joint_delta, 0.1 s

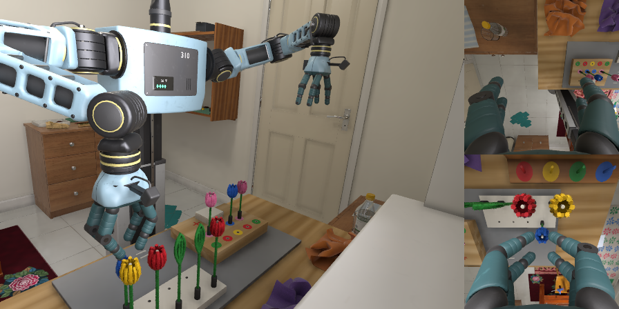R joints 94 74 -112 110 -95 73 -54, 423 -338 178, 0 1 -100, 1 -100 -1, 19, tips 19 -18 131, 19 18 131, -19 18 131, -19 -18 131. L joints 135 67 -118 108 -70 98 -52, 428 314 406, 0 0 -100, 0 -100 0, 112, tips 19 66 131, 19 -66 131, -19 -66 131, -19 66 131. Torso joints 787. Base. Camera 825 -554 465, -61 74 -27, 76 65 7

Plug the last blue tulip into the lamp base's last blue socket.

R495498498492495494495501t500500500i500500500m500500500r500500500
